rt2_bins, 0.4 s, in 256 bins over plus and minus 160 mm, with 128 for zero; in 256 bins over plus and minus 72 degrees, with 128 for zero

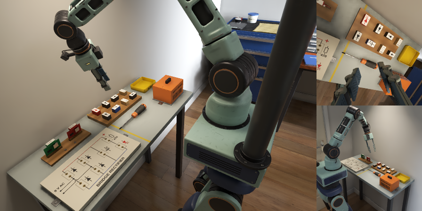R 529 38 239, 2 -40 -92, 69 -66 30, 44. Base. Camera -75 551 655, 45 -67 -59, -85 -53 -4

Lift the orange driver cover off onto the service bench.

0 105 57 129 117 138 145 174 128 128 128
